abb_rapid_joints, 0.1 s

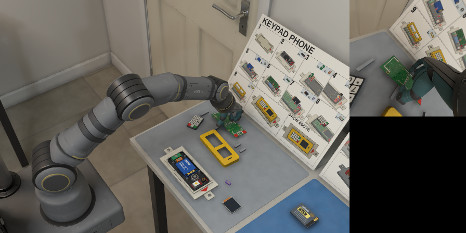R joints 20 46 23 81 -29 29 15, 615 -20 855, -15 0 -99, 99 -1 -15, 27, tips 14 12 91, 13 68 92, 6 36 59. Torso joints 519. Base. Camera -45 -696 1843, 39 58 -71, 81 -58 -3
MoveAbsJ [19.7,46.2,23.2,80.9,-28.6,29.3,15.1], vmax, fine, tool0;
g_MoveTo 27.4;
Set_thumb [13.7,12.2,91.1];
Set_index [13.1,68.2,91.5];
Set_middle [5.7,36.2,59.1];
Set_torso [519.5];
Set_base [0.0,0.0,0.0];

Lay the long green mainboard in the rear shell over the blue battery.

MoveAbsJ [20.5,44.7,24.0,81.2,-27.9,30.6,14.4], vmax, fine, tool0;
g_MoveTo 12.3;
Set_thumb [13.3,18.3,89.1];
Set_index [13.9,60.5,89.7];
Set_middle [5.7,36.2,57.6];
